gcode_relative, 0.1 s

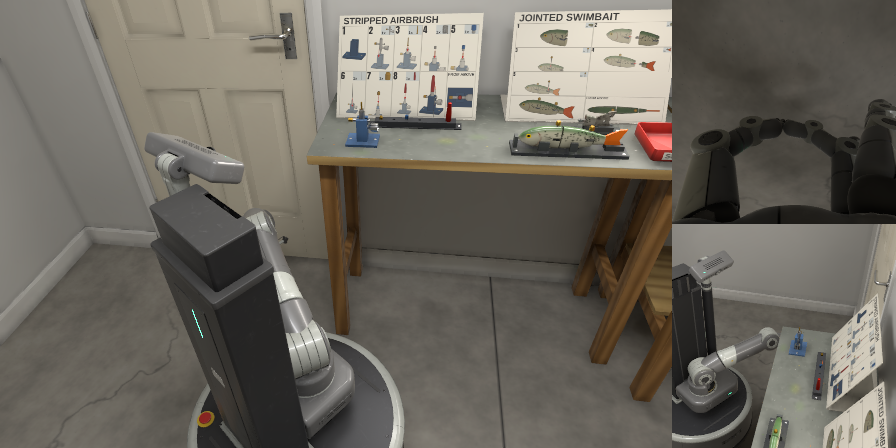R 369 628 110, 0 0 -100, -5 -100 0, 0, tips 0 -14 158, 30 113 167, 0 9 160, -30 106 171. Base. Camera -343 -645 1471, 51 60 -62, 73 -68 -7

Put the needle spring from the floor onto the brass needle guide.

G91 G1 X-0.2 Y0.0 Z2.7 A0.0 B0.0 C0.0 S0.0
